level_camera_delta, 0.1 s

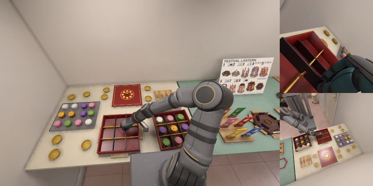R -86 669 306, -13 99 0, -99 -13 -9, 0, tips 13 35 104, 18 45 105, 3 45 105. Base. Head -5 48. Camera 732, 0 74 68, 100 0 0

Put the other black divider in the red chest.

R500506500500500499500t504526486i498482492m501491495 B500500500 E499500
